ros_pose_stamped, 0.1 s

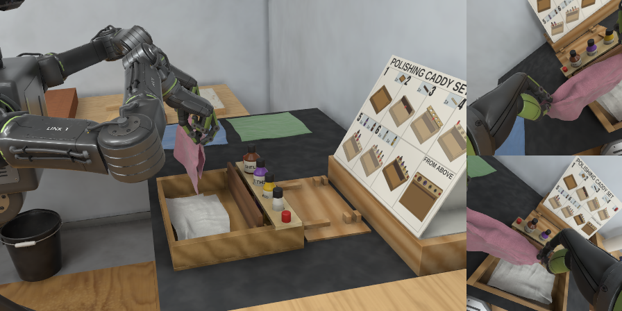R 452 -78 196, 0 6 -100, 100 2 0, 0, tips 12 46 121, 22 45 124, 6 60 123, -10 43 56, -22 42 50. L 449 124 201, 0 -6 -100, -100 -1 0, 0, tips 15 -37 123, 25 -48 125, 5 -55 123, -10 -43 56, -22 -42 51. Base. Camera 332 -1124 591, 18 91 -39, 98 -21 -5
right_pose: {position: {x: 0.4518, y: -0.0776, z: 0.1965}, orientation: {x: -0.700, y: -0.714, z: -0.021, w: 0.022}}
right_gripper: {position: 0.0000}
right_thumb: {thumb_x: 0.0122, thumb_y: 0.0464, thumb_z: 0.1206}
right_index: {index_x: 0.0223, index_y: 0.0453, index_z: 0.1239}
right_middle: {middle_x: 0.0060, middle_y: 0.0603, middle_z: 0.1228}
right_ring: {ring_x: -0.0105, ring_y: 0.0426, ring_z: 0.0555}
right_little: {little_x: -0.0221, little_y: 0.0416, little_z: 0.0505}
left_pose: {position: {x: 0.4485, y: 0.1237, z: 0.2008}, orientation: {x: 0.709, y: -0.704, z: 0.022, w: 0.021}}
left_gripper: {position: 0.0000}
left_thumb: {thumb_x: 0.0153, thumb_y: -0.0375, thumb_z: 0.1229}
left_index: {index_x: 0.0254, index_y: -0.0483, index_z: 0.1251}
left_middle: {middle_x: 0.0053, middle_y: -0.0551, middle_z: 0.1229}
left_ring: {ring_x: -0.0098, ring_y: -0.0428, ring_z: 0.0557}
left_little: {little_x: -0.0220, little_y: -0.0421, little_z: 0.0509}
base: {forward: 0.0000, left: 0.0000, turn_left: 0.000}

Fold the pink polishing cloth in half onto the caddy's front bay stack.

right_pose: {position: {x: 0.4561, y: -0.0955, z: 0.1965}, orientation: {x: -0.700, y: -0.714, z: -0.021, w: 0.021}}
right_thumb: {thumb_x: 0.0172, thumb_y: 0.0540, thumb_z: 0.1176}
right_index: {index_x: 0.0200, index_y: 0.0372, index_z: 0.1203}
right_middle: {middle_x: 0.0060, middle_y: 0.0594, middle_z: 0.1224}
right_ring: {ring_x: -0.0107, ring_y: 0.0426, ring_z: 0.0558}
right_little: {little_x: -0.0215, little_y: 0.0413, little_z: 0.0508}
left_pose: {position: {x: 0.4520, y: 0.1064, z: 0.2007}, orientation: {x: 0.709, y: -0.704, z: 0.023, w: 0.021}}
left_thumb: {thumb_x: 0.0166, thumb_y: -0.0511, thumb_z: 0.1179}
left_index: {index_x: 0.0206, index_y: -0.0379, index_z: 0.1206}
left_middle: {middle_x: 0.0053, middle_y: -0.0523, middle_z: 0.1216}
left_ring: {ring_x: -0.0099, ring_y: -0.0429, ring_z: 0.0553}
left_little: {little_x: -0.0217, little_y: -0.0422, little_z: 0.0510}
base: {forward: 0.0000, left: 0.0001, turn_left: 0.000}
